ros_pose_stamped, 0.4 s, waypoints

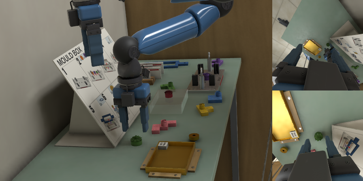R 533 -91 57, 0 0 -100, 86 -50 0, 48. L 637 21 307, 0 0 -100, 0 -100 0, 94. Base. Camera 771 1067 565, -20 -93 -32, -96 24 -10
right_pose: {position: {x: 0.5332, y: -0.0907, z: 0.0567}, orientation: {x: 0.867, y: 0.498, z: 0.000, w: 0.002}}
right_gripper: {position: 0.0483}
left_pose: {position: {x: 0.6372, y: 0.0214, z: 0.3070}, orientation: {x: -1.000, y: 0.000, z: 0.000, w: 0.000}}
left_gripper: {position: 0.0940}
base: {forward: 0.0000, left: 0.0000, turn_left: 0.000}

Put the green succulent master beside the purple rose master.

right_pose: {position: {x: 0.5354, y: -0.0937, z: 0.0161}, orientation: {x: 0.867, y: 0.498, z: 0.001, w: 0.002}}
right_gripper: {position: 0.0453}
left_pose: {position: {x: 0.6375, y: 0.0216, z: 0.3067}, orientation: {x: -1.000, y: 0.000, z: 0.000, w: 0.000}}
